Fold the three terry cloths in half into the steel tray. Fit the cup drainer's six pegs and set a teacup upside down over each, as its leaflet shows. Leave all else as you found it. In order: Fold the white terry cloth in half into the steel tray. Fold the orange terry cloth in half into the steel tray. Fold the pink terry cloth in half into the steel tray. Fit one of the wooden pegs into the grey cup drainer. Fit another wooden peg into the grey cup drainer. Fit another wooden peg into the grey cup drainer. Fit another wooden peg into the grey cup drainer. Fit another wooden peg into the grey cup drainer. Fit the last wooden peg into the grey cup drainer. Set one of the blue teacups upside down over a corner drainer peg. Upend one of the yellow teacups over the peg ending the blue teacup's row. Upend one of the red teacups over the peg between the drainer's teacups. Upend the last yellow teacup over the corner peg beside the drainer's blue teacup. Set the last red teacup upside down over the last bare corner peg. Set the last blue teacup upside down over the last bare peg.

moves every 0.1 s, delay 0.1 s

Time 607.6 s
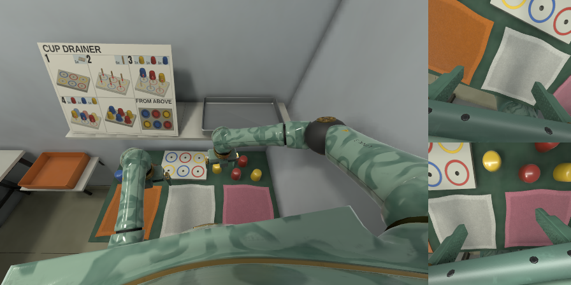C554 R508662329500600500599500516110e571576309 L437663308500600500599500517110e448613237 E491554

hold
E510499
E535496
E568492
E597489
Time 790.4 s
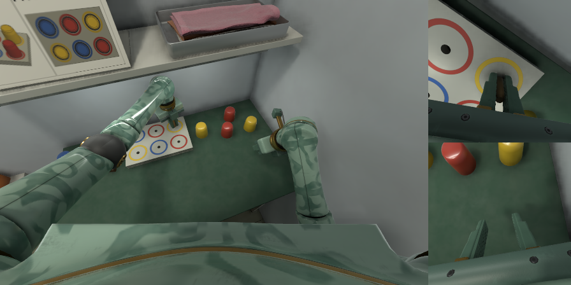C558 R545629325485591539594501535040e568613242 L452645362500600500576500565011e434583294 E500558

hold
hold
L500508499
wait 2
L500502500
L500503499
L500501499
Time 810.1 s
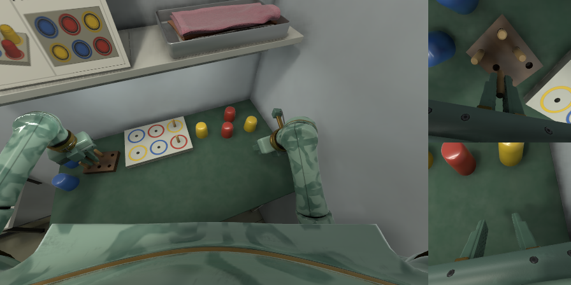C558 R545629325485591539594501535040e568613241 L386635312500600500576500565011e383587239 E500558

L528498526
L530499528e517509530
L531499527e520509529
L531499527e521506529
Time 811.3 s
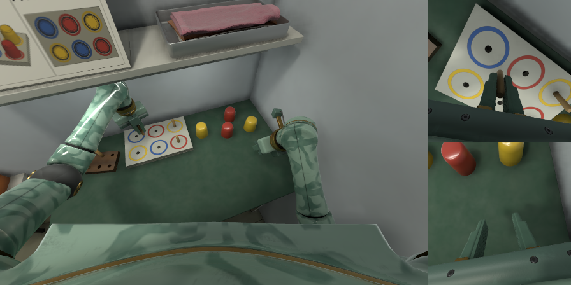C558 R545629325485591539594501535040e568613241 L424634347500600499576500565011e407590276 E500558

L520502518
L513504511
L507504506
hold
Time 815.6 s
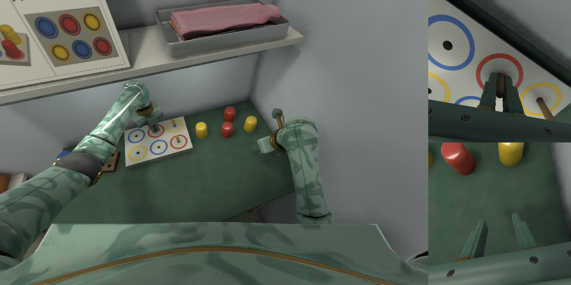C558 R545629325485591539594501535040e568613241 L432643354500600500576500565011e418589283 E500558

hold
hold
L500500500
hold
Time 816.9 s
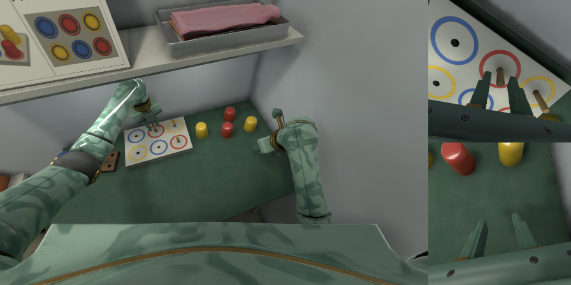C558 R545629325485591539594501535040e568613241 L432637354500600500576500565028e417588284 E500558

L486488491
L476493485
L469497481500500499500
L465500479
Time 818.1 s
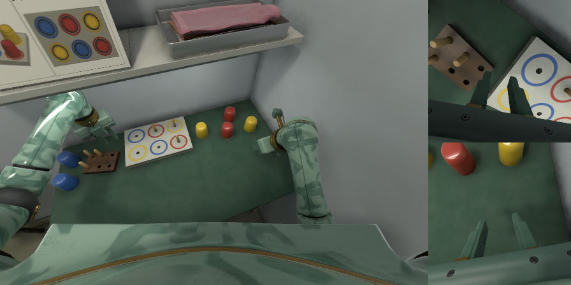C558 R545629325485591539594501535040e568613241 L395631330501600501577499564028e390588259 E500558

L473504483e490498482
L481508489
L490511494
L496513497
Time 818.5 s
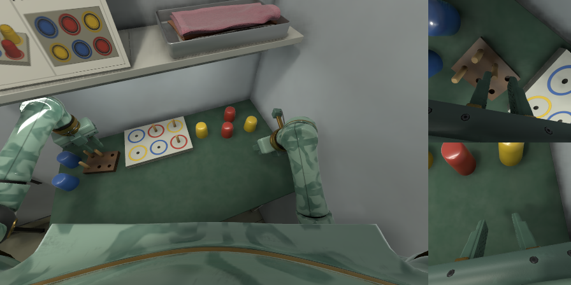C558 R545629325485591539594501535040e568613241 L383633323501600500577499564028e385587251 E500558

L499515498
L500516499
L500515500
L501512500
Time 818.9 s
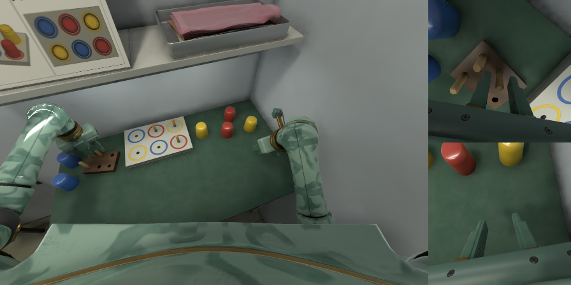C558 R545629325485591539594501535040e568613241 L382639322501600500577499564028e387589250 E500558

L501508500
L500504500
hold
hold
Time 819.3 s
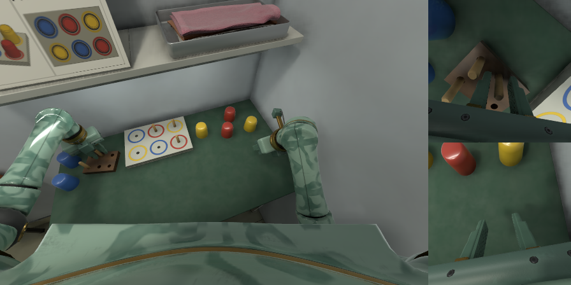C558 R545629325485591539594501535040e568613241 L382644323501600500577500564028e388590251 E500558

hold
L500499499500500500472
hold
hold
L500500500
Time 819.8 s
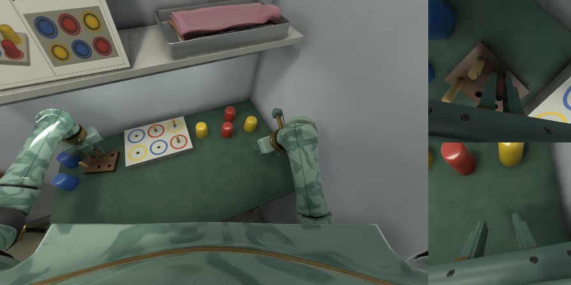C558 R545629325485591539594501535040e568613241 L382643322501600500577500564011e388590250 E500558

hold
hold
L500497500
L500494500
L500490500
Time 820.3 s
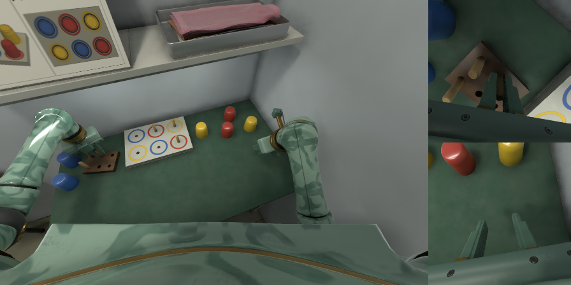C558 R545629325485591539594501535040e568613241 L382643322500600500577500564011e388590250 E500558

L500487500
L500486500
L502486500
L507488501e500499501
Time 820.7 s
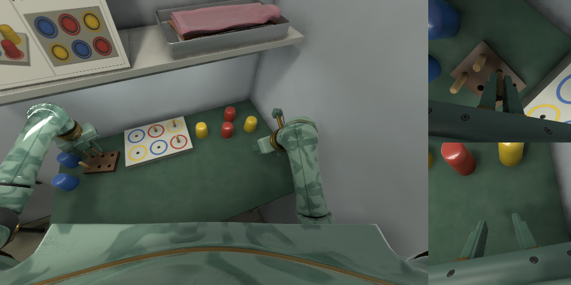C558 R545629325485591539594501535040e568613241 L382637323500600500577500564011e386588250 E500558

L514491502
L524494503
L531497504
L535499506
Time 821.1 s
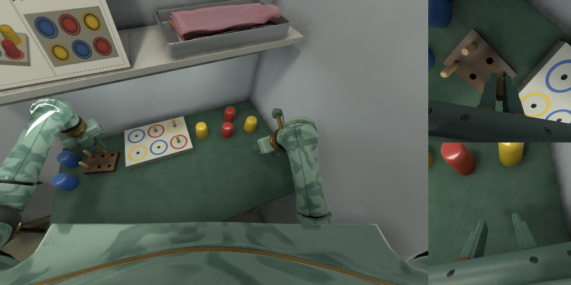C558 R545629325485591539594501535040e568613241 L390634324500600500577500564011e387588252 E500558

L537499506
L538499506e514508510
L538499506e516509511
L538500506
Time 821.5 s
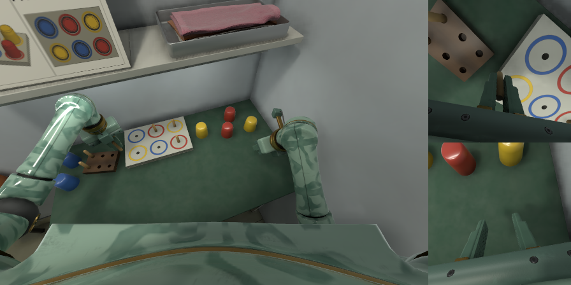C558 R545629325485591539594501535040e568613241 L406634327500600500577500564011e391591256 E500558

L537500506
L538499505
L537499505
L537499506e520506513
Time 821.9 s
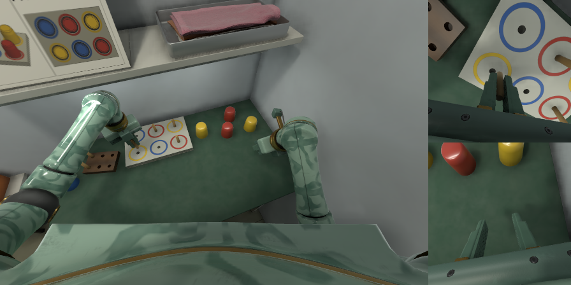C558 R545629325485591539594501535040e568613241 L422634329500600500577500564011e398593262 E500558

L537500506e522507513
L532501505
L524502503
L515503502501500500500
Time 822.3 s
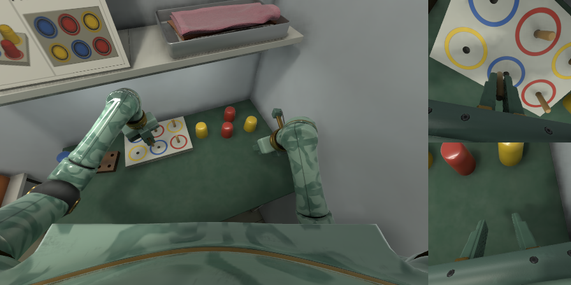C558 R545629325485591539594501535040e568613241 L436635332500600500577500564011e406595268 E500558

L508503501
L503502500
hold
hold
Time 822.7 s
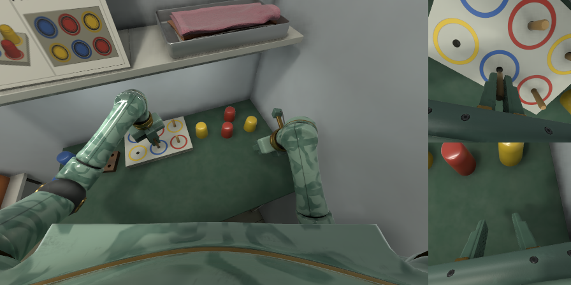C558 R545629325485591539594501535040e568613241 L440636332500600500577500564011e409596269 E500558

L499502500
L499503500
L500505500
L500506500499500500500
L500505500
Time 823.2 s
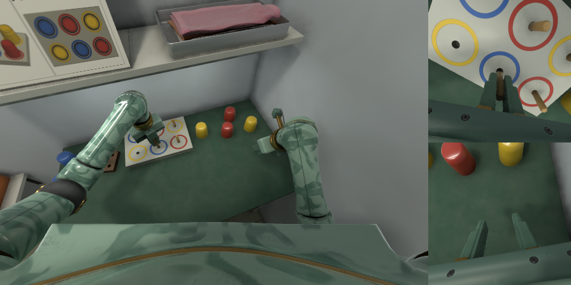C558 R545629325485591539594501535040e568613241 L439637332500600500576500564011e409597268 E500558

L500504500
hold
hold
hold
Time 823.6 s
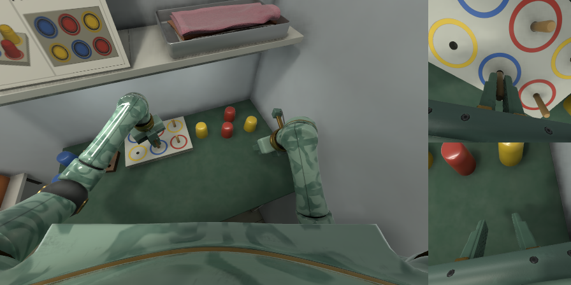C558 R545629325485591539594501535040e568613241 L439639332500600499576500565011e410597268 E500558

L500500500
L500502500
L500504500
L500504499
L500504499
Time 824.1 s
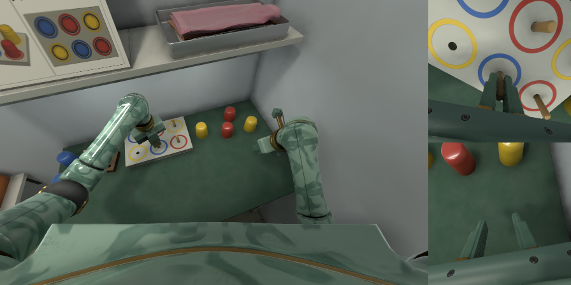C558 R545629325485591539594501535040e568613241 L439640333500600499576500565011e410597268 E500558

L500504500
L500504500
L500503500
L500503499
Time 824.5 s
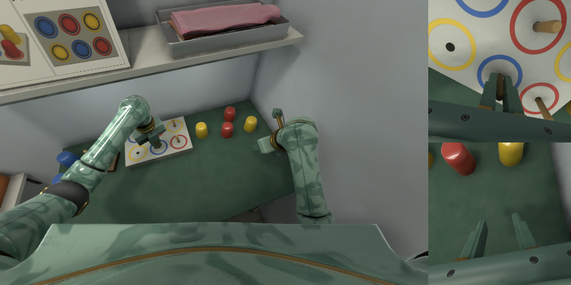C558 R545629325485591539594501535040e568613241 L439642332500600499576500565011e411598268 E500558

L500504499
L500504500
L500504500
L500504500
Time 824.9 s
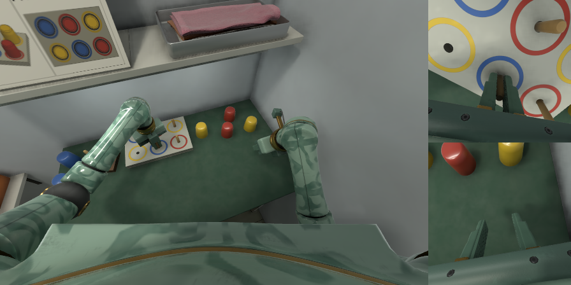C558 R545629325485591539594501535040e568613241 L439644333500600499576500564011e411598267 E500558

hold
hold
hold
hold
L500503500
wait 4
L500500500
L500500500500500500517
hold
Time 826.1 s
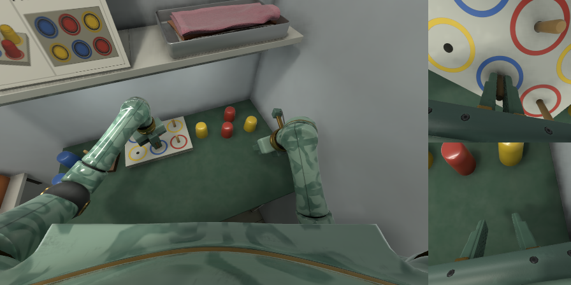C558 R545629325485591539594501535040e568613241 L439643333500600499576500564011e411598268 E500558

hold
hold
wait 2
L500497499
L500493499
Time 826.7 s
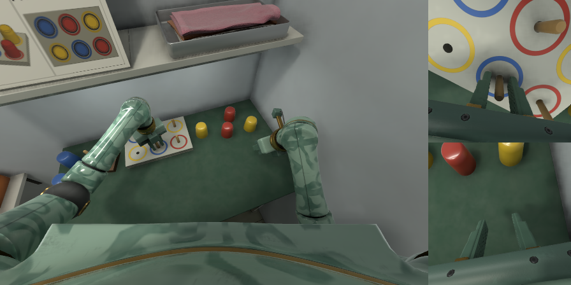C558 R545629325485591539594501535040e568613241 L439644333500600499576500564028e411598267 E500558

L500488500
L500485500
L500483499
L499482499
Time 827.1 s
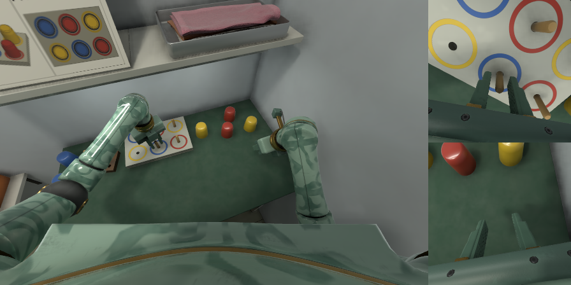C558 R545629325485591539594501535040e568613241 L439639332500600500576500564028e410597268 E500558

L494483498
L488486496500499500500
L479491492
L471496489500500500500e481497485
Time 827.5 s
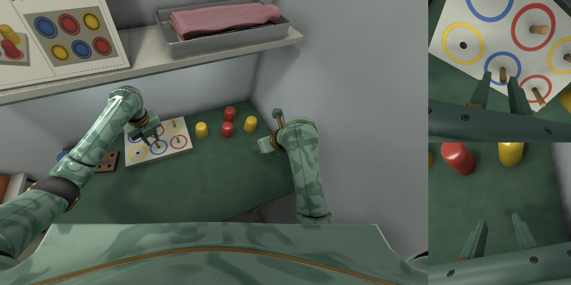C558 R545629325485591539594501535040e568613241 L437632331500600500576500565028e405594269 E500558

L465499487e480498481
L463500486e479496479
L462500486e479495479
L462500486e480494479
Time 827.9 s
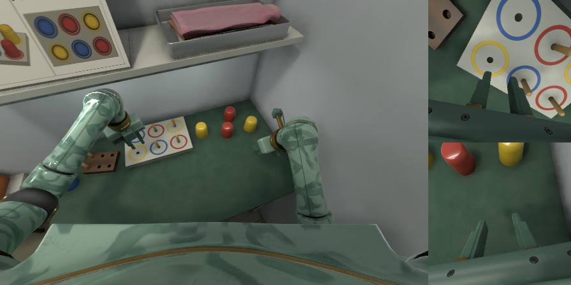C558 R545629325485591539594501535040e568613241 L422631326500600500576500565028e396592261 E500558

L461500486e482494478
L461500486e484493479
L462500486e485493479
L462500486e486493480
